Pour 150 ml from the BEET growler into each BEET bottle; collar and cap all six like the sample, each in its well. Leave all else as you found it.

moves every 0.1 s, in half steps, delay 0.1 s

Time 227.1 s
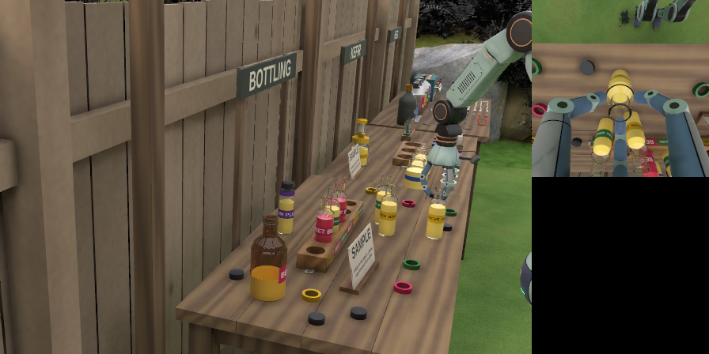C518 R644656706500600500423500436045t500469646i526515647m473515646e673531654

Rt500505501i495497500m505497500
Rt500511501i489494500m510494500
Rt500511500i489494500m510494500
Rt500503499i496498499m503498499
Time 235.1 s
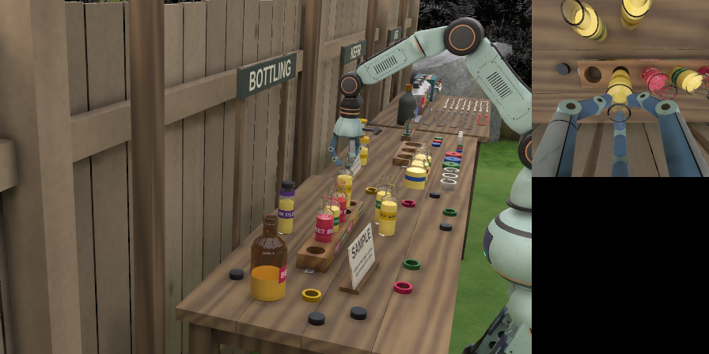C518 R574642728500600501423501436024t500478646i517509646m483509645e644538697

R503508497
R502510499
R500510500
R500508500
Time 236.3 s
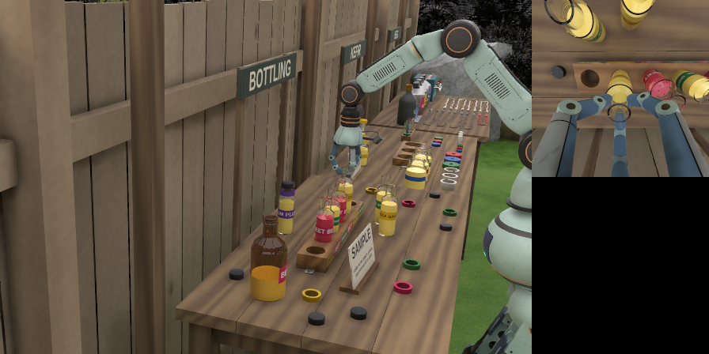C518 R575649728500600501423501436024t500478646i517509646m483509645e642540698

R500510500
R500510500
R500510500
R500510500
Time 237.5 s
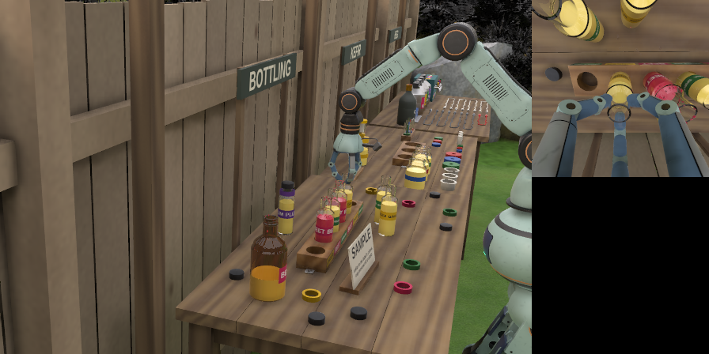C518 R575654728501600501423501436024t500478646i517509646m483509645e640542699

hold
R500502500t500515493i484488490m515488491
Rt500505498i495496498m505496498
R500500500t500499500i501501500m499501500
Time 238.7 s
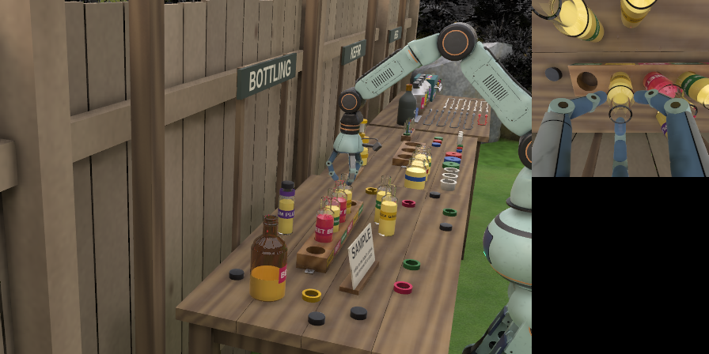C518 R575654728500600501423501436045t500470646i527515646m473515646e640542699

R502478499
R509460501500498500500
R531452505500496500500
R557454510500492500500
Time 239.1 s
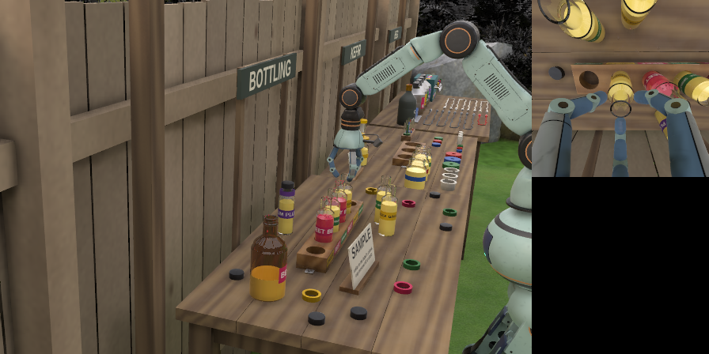C518 R578647728500600501424501435045t500470646i527515646m474515647e644538698

R581466513500490500500
R597480516499488498500
R600494518499488498500
R589504517500490500500
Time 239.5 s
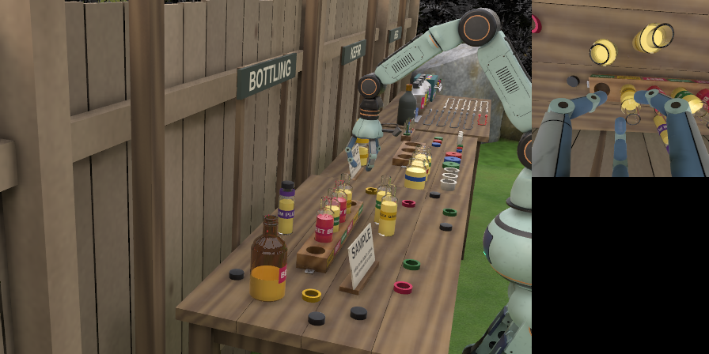C518 R595642731500600500429500430045t500470646i527515646m474515647e658529696

R569512512
R542514506499496498500
R520510502
hold
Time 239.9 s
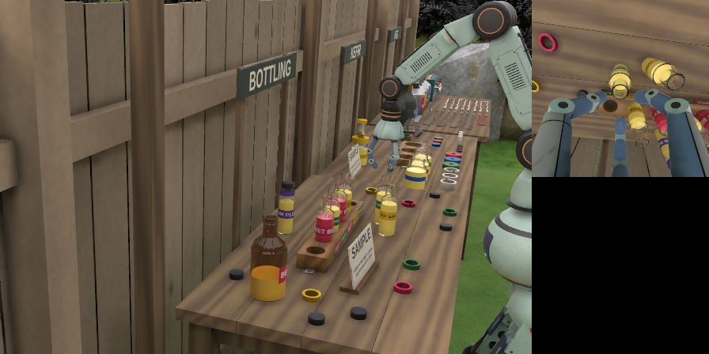C518 R608644733500600500432500427045t500470646i527515646m474515647e663526696

hold
R500502500
R501514498
R501528498
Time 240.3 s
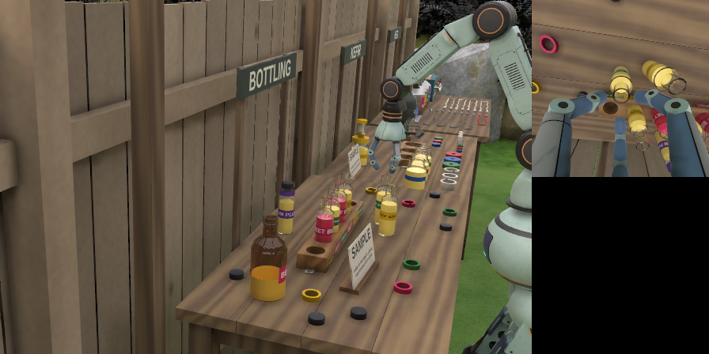C518 R608646733500600500432500427045t500470646i527515646m474515647e662527696

R499538498
R500538500
R502534499
R502530499
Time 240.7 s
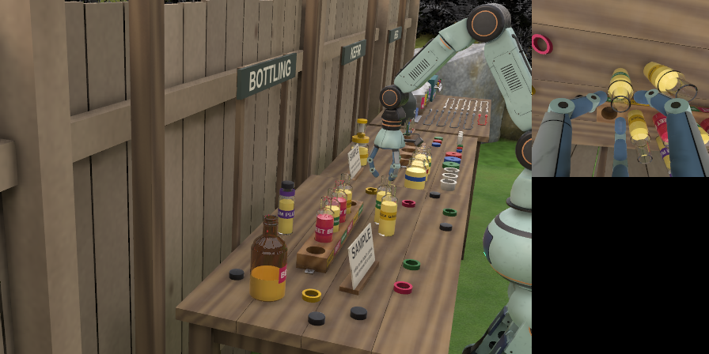C518 R608654733500600500432500427045t500470646i527515646m474515647e658529698

R500516500
hold
R500500500
Rt500511500i491495500m511494500
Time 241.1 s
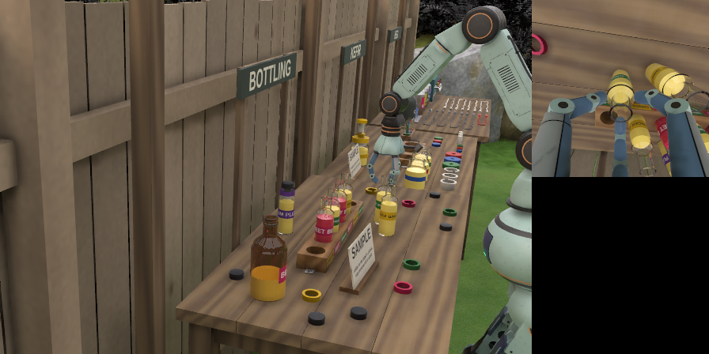C518 R608656733500600500432500427045t500470646i527515646m474515647e657530699

hold
Rt500512500i490495500m510494499
Rt500505500i496498500m503498499
Rt500504498i495497498m507496497
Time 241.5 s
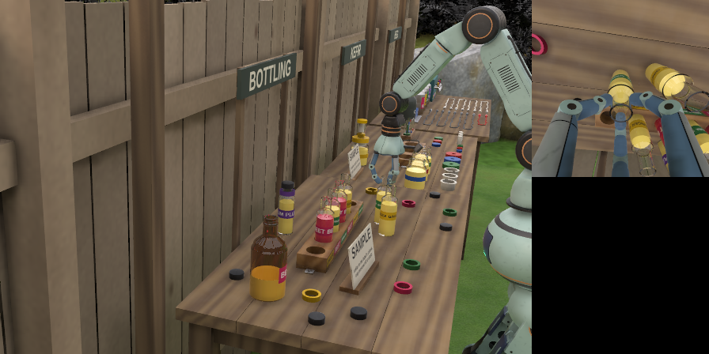C518 R608656733500600500432500427027t500480647i520512647m481511647e657530699

Rt500511494i485491492m517490491
Rt500519489i476486485m526485483
Rt500515492i481489489m521488488
Rt500514493i482490490m519489489
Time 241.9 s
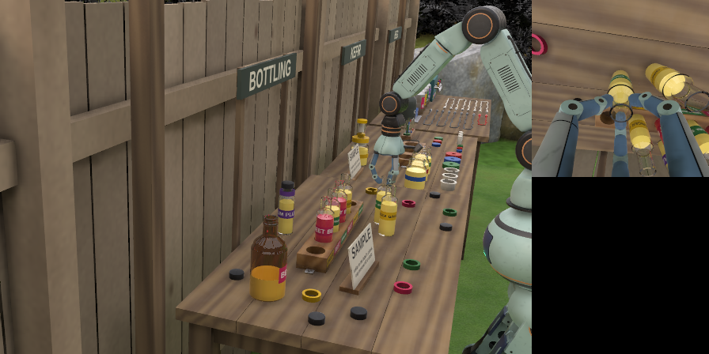C518 R608656733500600500432500427024t500481646i519511646m483510646e657530699

hold
hold
R494480502
R489458505
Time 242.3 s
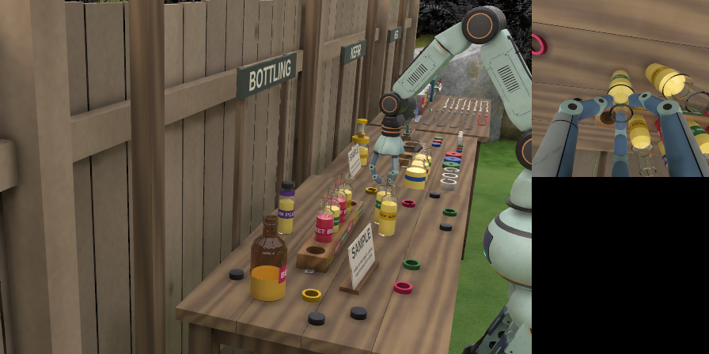C518 R608654733500600500432500427025t500481646i519511646m483510646e658530699

R473440515m519488489
R456430526t500515493i481489489m520488488
R436442536t500517492i479487487m522486486
R424460544t500519490i476486485m525485484
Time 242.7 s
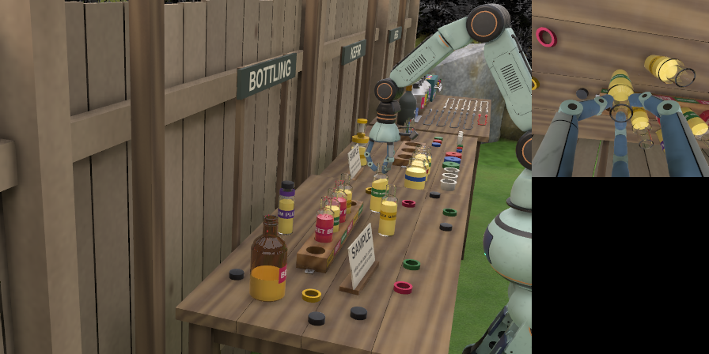C518 R600642737500600500432500427024t500481646i519511646m483510646e658530699

R420482547t500520490i475486484m526484483
R426496544
R441506533m526485483
R464510519
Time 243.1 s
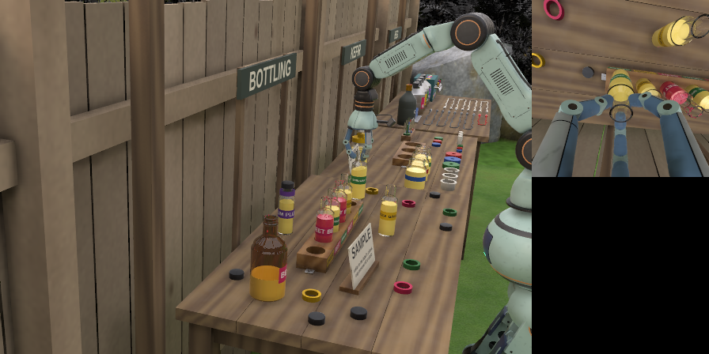C518 R583640747501600500432500427024t500481646i519511646m483510646e647539705

R484508509
hold
hold
hold
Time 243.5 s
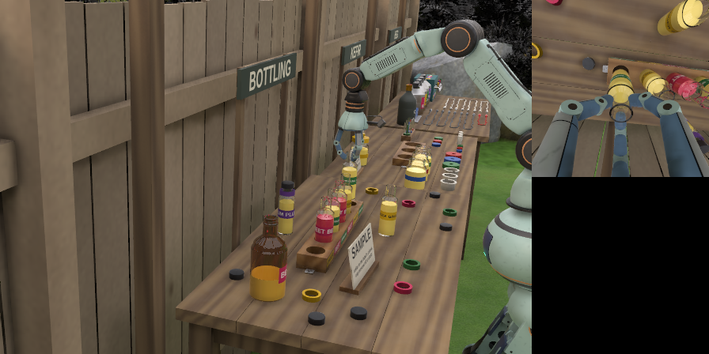C518 R580641748500600500432500427024t500481646i519511646m483510646e646540706

hold
R504502501
R506504500
R508506500498500501500
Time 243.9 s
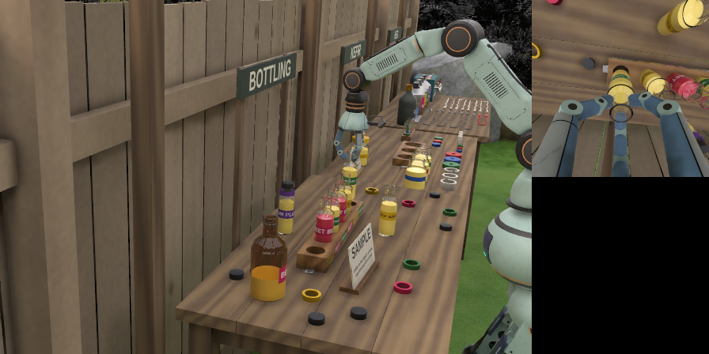C518 R581641748500600500432500427024t500481646i519511646m483510646e646540706

R508506500498500499500
R504508501
R500510500
R499510498
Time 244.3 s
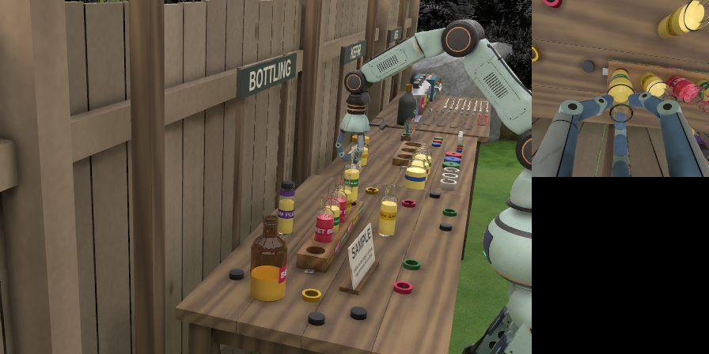C518 R582643749501600499432500427024t500481646i519511646m483510646e646541707

R499510498
R500510500
R500508500
R500508500
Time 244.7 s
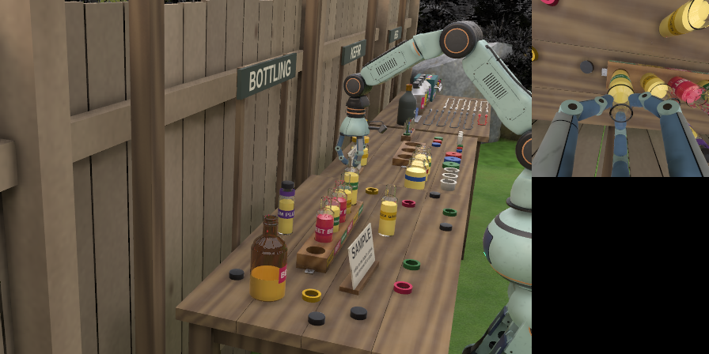C518 R582646748501600499432500427024t500481646i519511646m483510646e645542707

R500510500
R500510500
R500508500
R502508499
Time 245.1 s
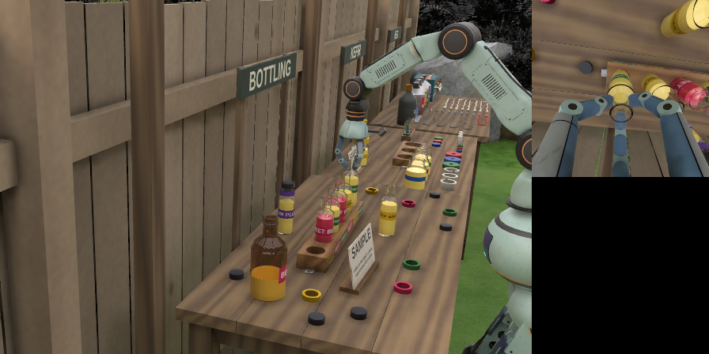C518 R582648748501600499432500427024t500481646i519511646m483510646e644543708

R502510499
R500510500
R500510500
R500510500
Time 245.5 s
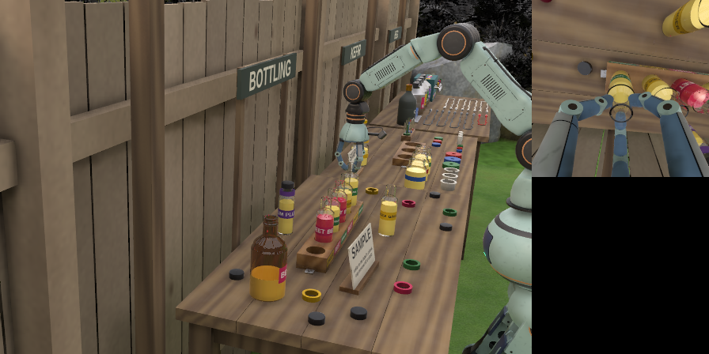C518 R582651748501600499432500427024t500481646i519511646m483510646e643543708

R500510500
R500508500
R500508500
R502510499
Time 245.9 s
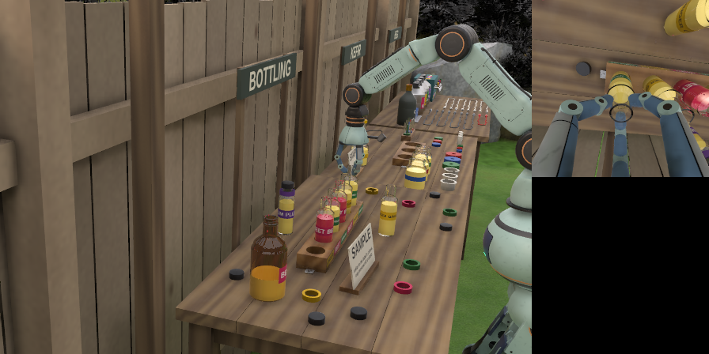C518 R582653748501600499432500427024t500481646i519511646m483510646e642544709

R502508499
hold
hold
R500498500
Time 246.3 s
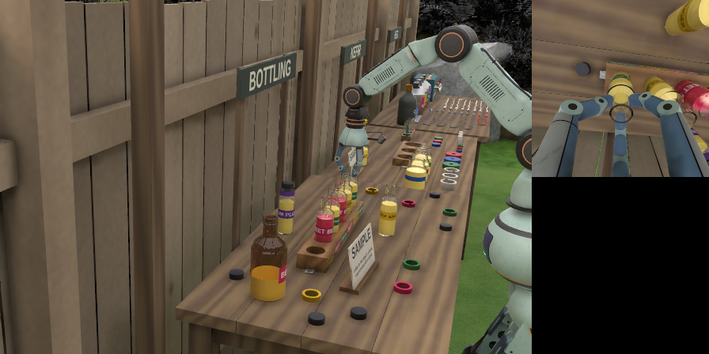C518 R582654748501600499432500427024t500481646i519511646m483510646e642545709

hold
hold
hold
hold
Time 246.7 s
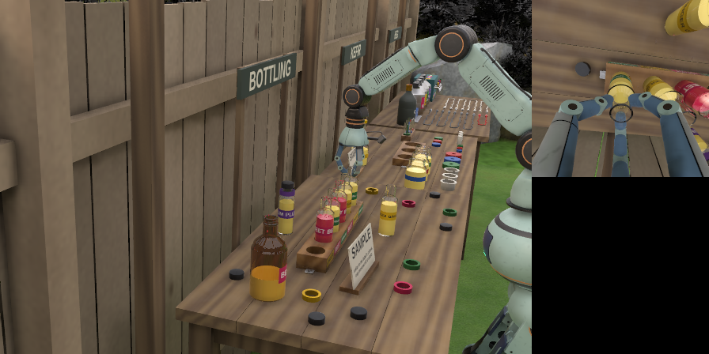C518 R582654748501600499432500427024t500481646i518511646m483510646e642545709

hold
R500502500t500512495i484490492m516491492
Rt500502499i497498499m503498499
Rt500498500i501501500m499501500
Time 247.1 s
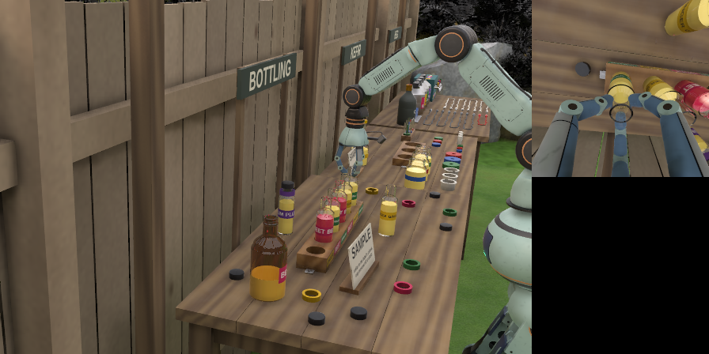C518 R582654748501600499432500427025t500480646i519511646m483510646e642545709

Rt500496500i503502500m497502500
Rt500492500i506504500m492504500
Rt500491500i508505500m491505500
Rt500494500i507504500m494503500
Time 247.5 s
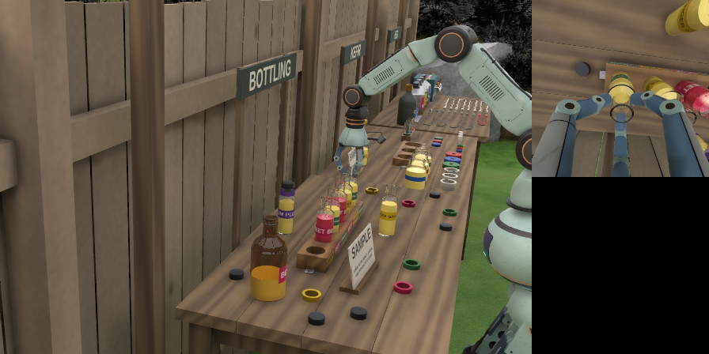C518 R582654748501600499432500427037t500474646i524514646m478513647e642545709

Ri502501500
hold
Ri498499500
R500492500
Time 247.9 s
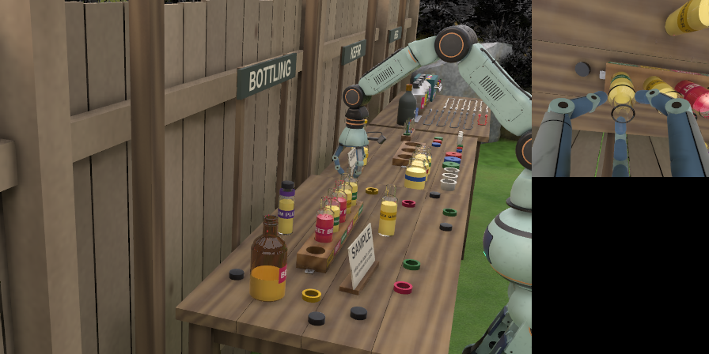C518 R582654748501600499432500427045t500470646i527516646m474515647e642545709

R501472498
R509456489
R522452468
R534460446
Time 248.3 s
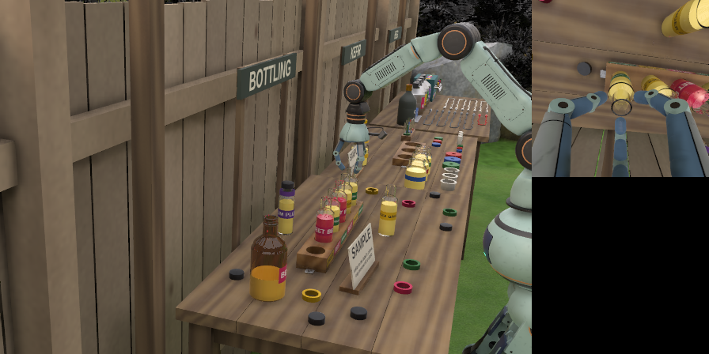C518 R584648746501600499432500427045t500470646i526515646m474515647e647539705

R546472425500500500500
R553482413
R556488410500500500500
R555494412
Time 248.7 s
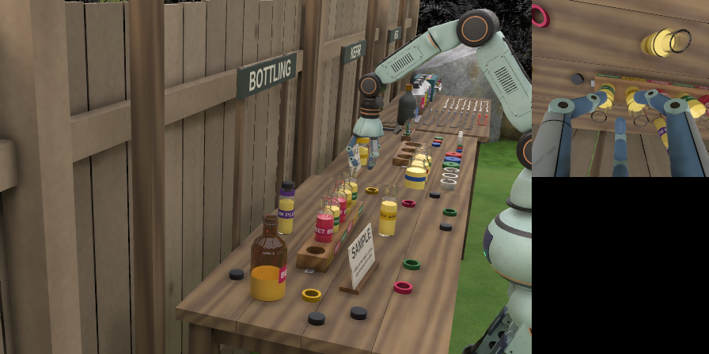C518 R594642730500600500432500427045t500470646i526515646m474515647e657529694

R553504415
R548512425
R534512448500500500500
R521510466
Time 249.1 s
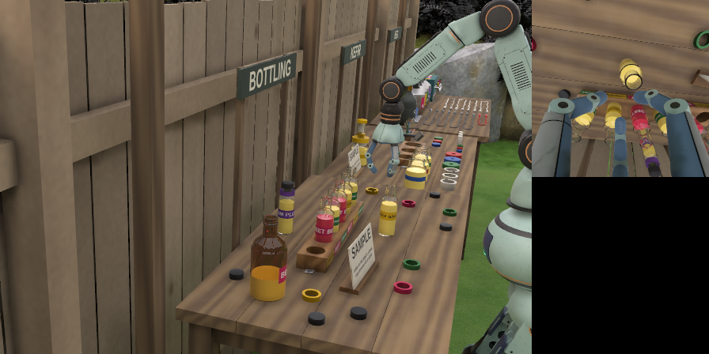C518 R605643713500600500432500427045t500470646i526515646m474515647e666523687

R508506485
hold
hold
hold
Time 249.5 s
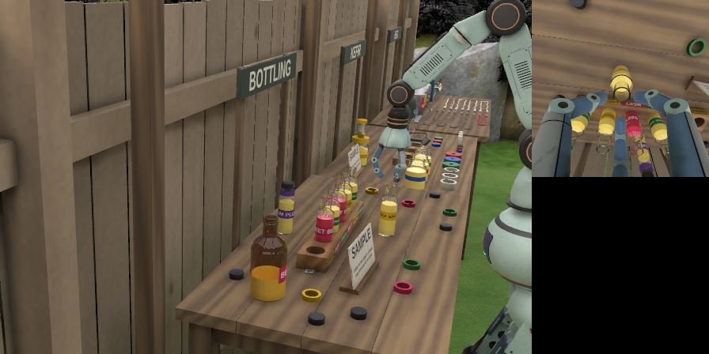C518 R606644710500600500432500427045t500470646i526515646m474515647e666523686

R501514498
R505530496499500498500
R503538497
R501538498
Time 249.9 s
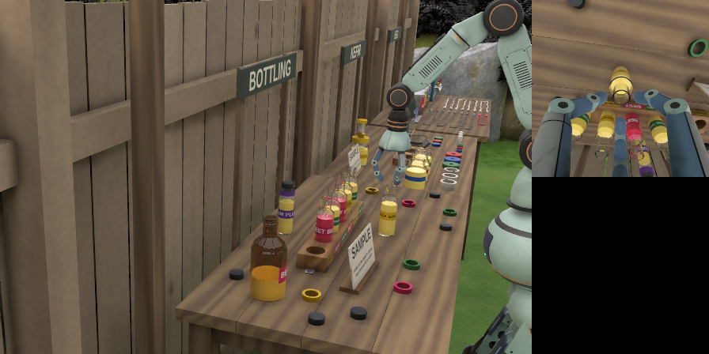C518 R607649709501600500432500427045t500470646i526515646m474515647e663525688

R501536498
R500530500
R500516500
R500504500
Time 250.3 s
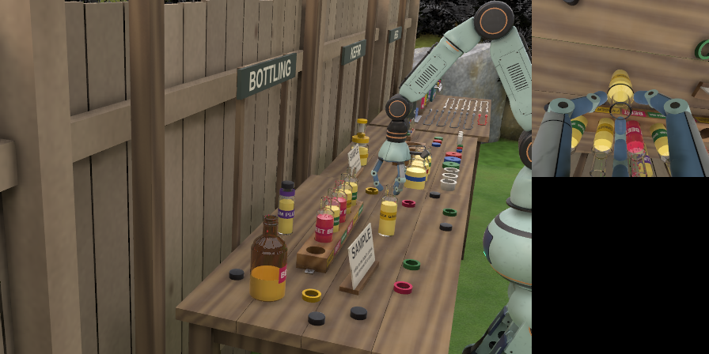C518 R607656709501600500432500427045t500470646i526515646m474515647e659527689

hold
Rt500505500i495497500m505497500
Rt500511500i490494500m511494500
Rt500511500i490494500m511494500
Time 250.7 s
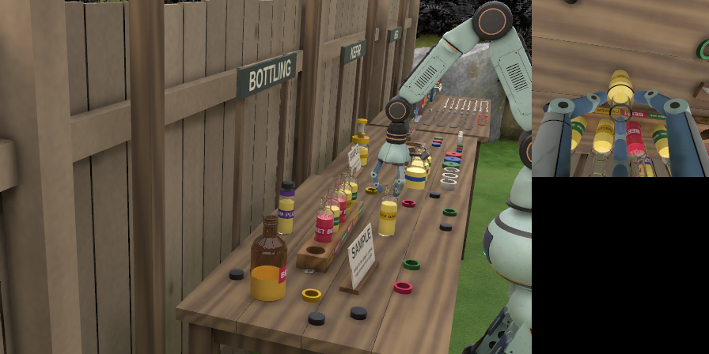C518 R607656709500600500432500427035t500475646i522513647m478513647e659527689

Rt500501500i498499499m503498499
Rt500507496i489494494m511493494
Rt500515492i479488488m520488487
Rt500521490i475485485m525486484
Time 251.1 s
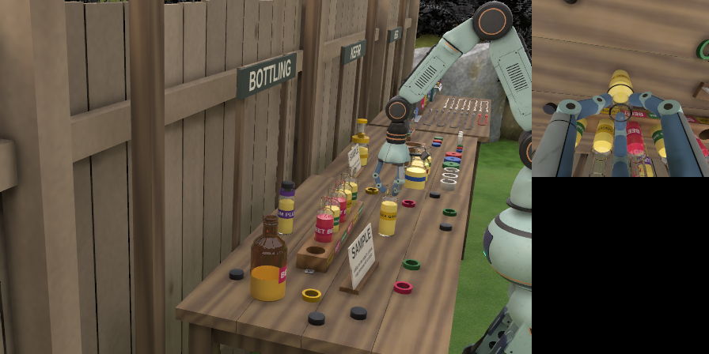C518 R607656709501600500432500427025t500479645i518510645m483510646e659527689

hold
hold
hold
Rm523486485
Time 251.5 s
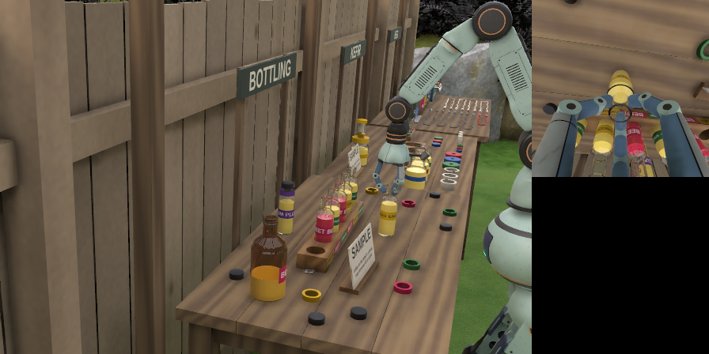C518 R607656709501600500432500427024t500480645i517510645m483510645e659527689

hold
R500498500
hold
hold
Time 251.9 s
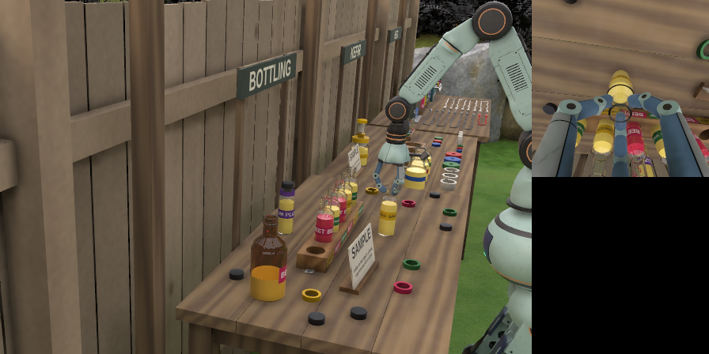C518 R607656709501600500432500427024t500480645i517510645m483510645e659527689

R494476495
R488452489
R475432474
R464418463
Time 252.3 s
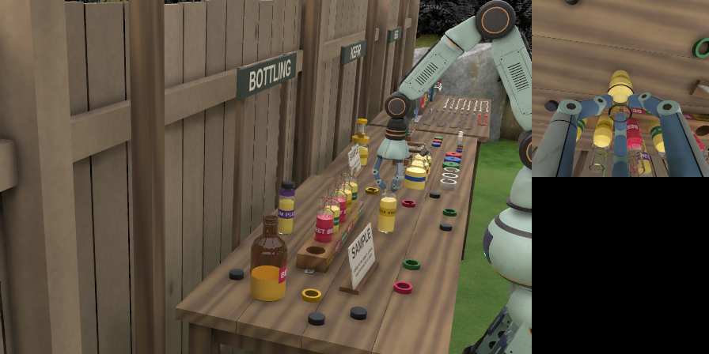C518 R605649707500600500432500427024t500480645i517510645m483510645e663524686

R453414456498500501500
R447416451
R444424446
R439430443
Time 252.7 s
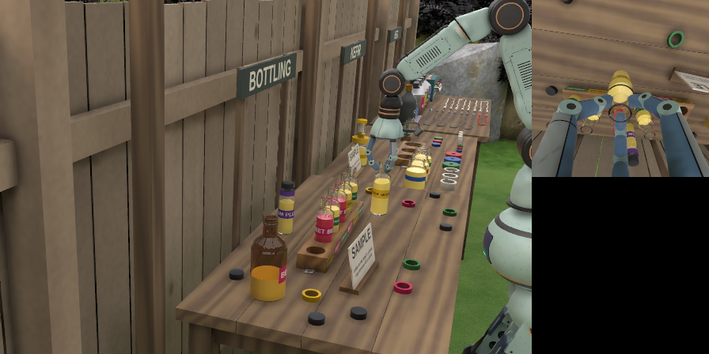C518 R595631697500600500432500427024t500480645i517510645m483510645e666522682

R435440438
R432448435
R429450432t500519490i477485485m523485485
R431452433
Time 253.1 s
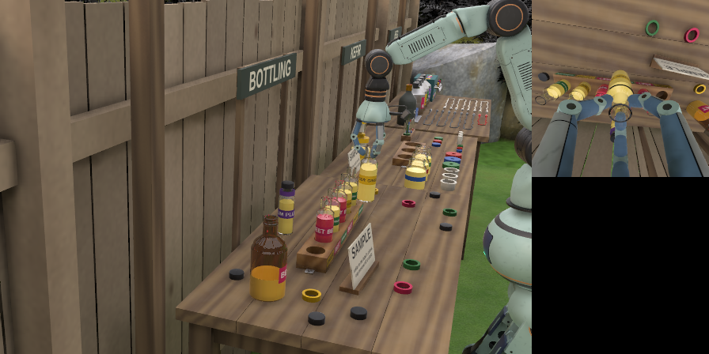C518 R580618683500600500432500427024t500480645i517510645m483510645e660525678

R431452433
R429452432
R429454432
R430458434
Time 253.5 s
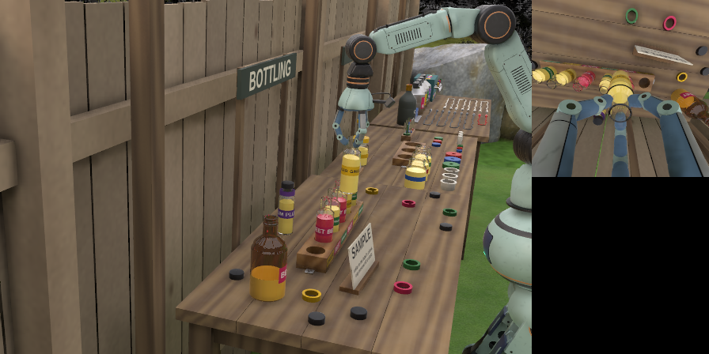C518 R565608668501600500432500427024t500480645i517510645m483510645e648531673

R429474432
R432500435
R444536446i478484486m522486486
R461568462
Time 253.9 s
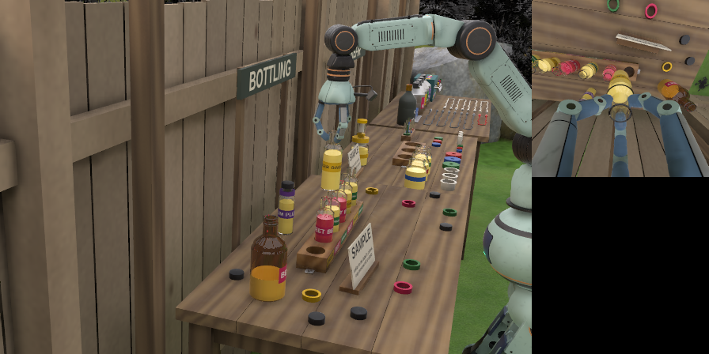C518 R550605654501600500432500427024t500480645i517510645m483510645e634543666

R477592478
R488604487
R494604494
R496594495
